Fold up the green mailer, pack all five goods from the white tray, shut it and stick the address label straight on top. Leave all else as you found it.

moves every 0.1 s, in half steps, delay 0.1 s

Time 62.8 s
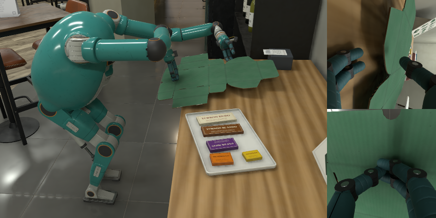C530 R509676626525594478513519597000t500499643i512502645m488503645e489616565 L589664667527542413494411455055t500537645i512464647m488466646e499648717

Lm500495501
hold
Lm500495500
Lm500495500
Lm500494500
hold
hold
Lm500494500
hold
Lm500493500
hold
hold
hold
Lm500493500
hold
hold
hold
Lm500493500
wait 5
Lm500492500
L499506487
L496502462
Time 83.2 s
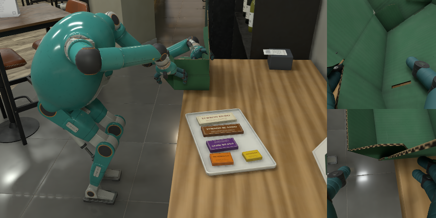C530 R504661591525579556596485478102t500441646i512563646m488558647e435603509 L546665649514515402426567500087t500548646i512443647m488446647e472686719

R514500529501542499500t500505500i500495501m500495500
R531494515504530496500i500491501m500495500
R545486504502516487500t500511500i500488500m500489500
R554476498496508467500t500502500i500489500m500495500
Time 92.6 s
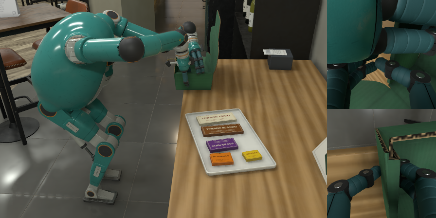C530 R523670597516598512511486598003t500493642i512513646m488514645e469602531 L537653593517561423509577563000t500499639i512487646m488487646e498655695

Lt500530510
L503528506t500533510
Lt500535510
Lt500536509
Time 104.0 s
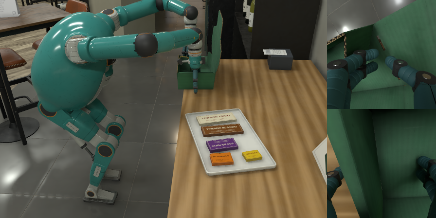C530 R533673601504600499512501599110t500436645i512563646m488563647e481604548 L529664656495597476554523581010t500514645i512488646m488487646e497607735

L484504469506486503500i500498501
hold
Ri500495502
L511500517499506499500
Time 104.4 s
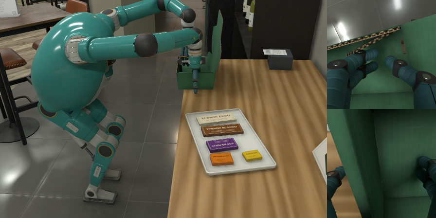C530 R533673601504600499512501599110t500436645i512563647m488563647e481605547 L525665648495598480543520588011t500514645i512487647m488487647e500605728

L530498557493520496500
Ri500496501 L538500594489530491500
L522502615489530491500e453504590
L506502598492524494500
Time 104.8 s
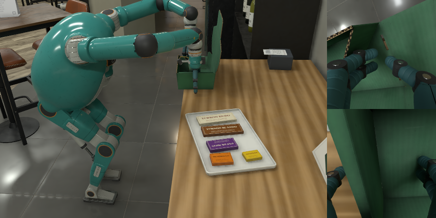C530 R533673601504600499512500599110t500436645i512563647m488563647e481605547 L530664659496597476554522581011t500514645i512486647m488487647e496607737

L501502555i500501500
hold
hold
hold
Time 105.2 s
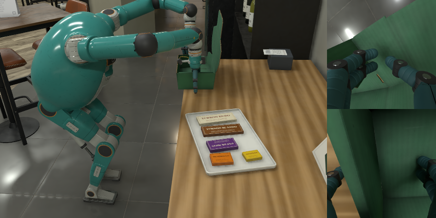C530 R533673601504600499512501599110t500436645i512563647m488563647e481604548 L531664672496596473563524574011t500514645i512487647m488487647e489607747

hold
hold
L528496520474484505500
Ri500497502 L553492540450466512500
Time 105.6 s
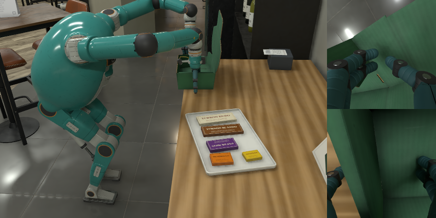C530 R533673601504600499512501599110t500436645i512563646m488563647e481604548 L531664672496596473563524574011t500514645i512487647m488487647e490607747

Ri500496502 L570498552442462515500
L581504547446466513500
L594512540455470511500
L601516527463476508500e526546475
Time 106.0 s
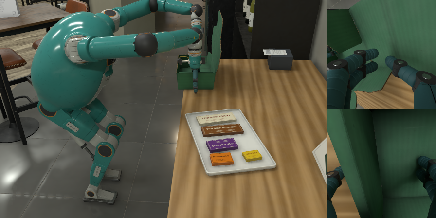C530 R533673601504600499512501599110t500436645i512563647m488563647e481604548 L544663680498579438540557572011t500514645i512487647m488487647e483614756

L603516506477484502500e546538447
L598512480490492498500e556526423
L560508447500500500500
L514508428506506503500
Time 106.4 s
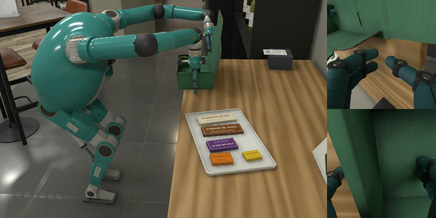C530 R533673601504600499512501599110t500436645i512563647m488563647e481605547 L566665681504566425530571564011t500514645i512487647m488487647e492622745

R496522499 L473504443511506503500
L447500471516504499500
L430496485520504495500e470460549
L423494480524504493500i500499500e471454542
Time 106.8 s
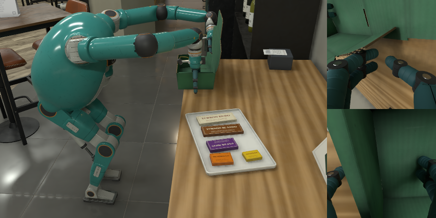C530 R533673601504600499512501599110t500436645i512563647m488563647e481605547 L562666670501571429532567567011t500514645i512487647m488487647e495621742

Re507502513 L427492462526502492500e480452522
L437494441527500491500
L460494422531496486500i500498500
L483502413534490484500i500499500
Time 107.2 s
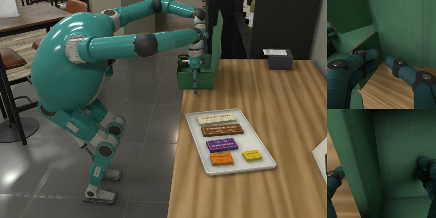C530 R533673601504600499512501599110t500436645i512563647m488563647e481604548 L547664663505582444536551578010t500514645i512487647m488488646e491611747

L513498413533486482500
Ri500497501 L529500424527488485500
L526502455516492490500m500498500
L512502486
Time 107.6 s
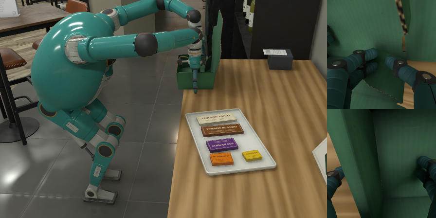C530 R533673601504600499513501599110t500436645i512564647m488563647e481604548 L548665646519592465534527590011t500514645i512486647m488488646e499605730

Lm500498501
L497500508499502501500
Ri500497502 L479500548486506508500e474504565
L466502594471512517500e449516614
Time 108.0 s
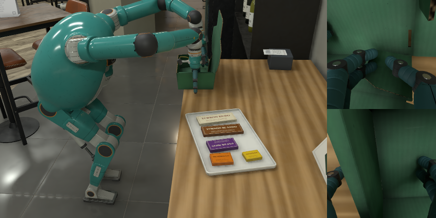C530 R533673601504600499512501599110t500436645i512564646m488563647e481604548 L549665644521592467534525591012t500514645i512486647m488486647e499604727

L485504623466514519500
Ri500496503 L512504619470512518500m500501499
L517504575481508512500
Ri500497502 L508502526
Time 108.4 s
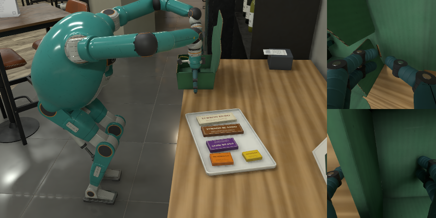C530 R533673601504600499512501599110t500436645i512563647m488563647e481604548 L545665666507585447537547580012t500514645i512486647m488486647e489610749

hold
L500500500500500500500
hold
hold
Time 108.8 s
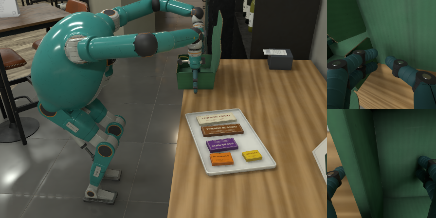C530 R533673601504600499512501599110t500436645i512564647m488563647e481604547 L546664669504583445537550578011t500514645i512486647m488487646e488611750

L474490519518476496500t500505500i500495500m500495500
Ri500497501 L447478540537450492500t500504500i500497500m500496500
L441476546531434495500t500511500i500489500m500489500
L454488542516428502500t500503500i500497500m500497500
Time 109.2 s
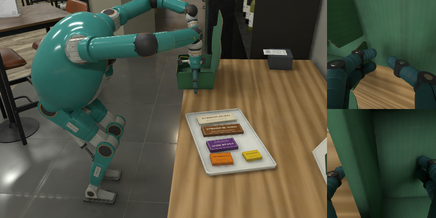C530 R533673601504600499512500599110t500436645i512563647m488563647e481604547 L540662674516589458524538589017t500518646i512484647m488484646e483605755

L468498536496420504500t500509500i500490500m500490500e463482528
L477504531482416504500t500503500i500497500m500497500e463488528
L481506527474416505500t500511500i500489500m500489500
L483506525472414505500t500503500i500497500m500497500
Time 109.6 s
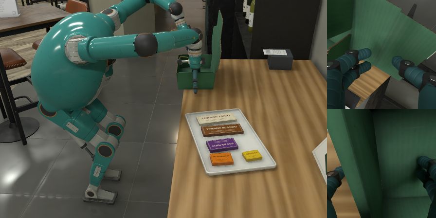C530 R533673601504600499512501599110t500436645i512564646m488563647e481604547 L533661682534590473470537588034t500526646i512475647m488475646e474600761

L481508524472414505500t500509500i500490500m500490500
L480508525472414505500t500502500i500497500m500497500
L483506525473414504500t500510500i500490500m500490500
L483506525473414504500t500503500i500497500m500497500
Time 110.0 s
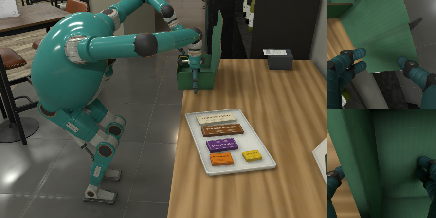C530 R533673601504600499512501599110t500436645i512564646m488563647e481604547 L528662688546587481425550544049t500533646i512468647m488468646e469601765

L481506524472414502500t500510500i500490500m500490500e499498501
L483508525472414502500t500503500i500497500m500497500e504496496
L484506524473416504500t500510500i500490500m500490500e510498493
L486510522473418504500t500503500i500497500m500497500e513504493
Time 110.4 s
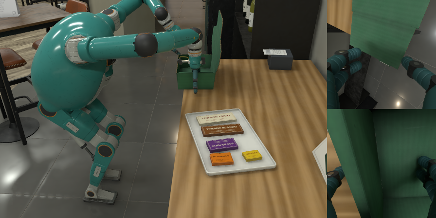C530 R533673601504600499512501599110t500436645i512564646m488563647e481604547 L524663694552585495416551481064t500541646i512460647m488460647e469601765

L503536511485442496500t500510500i500490500m500490500e529512483
L525566500496474484500t500503500i500496500m500496500
L548572495492500469500t500511500i500489500m500489500
L558562497481514457500t500510500i500496500m500496500
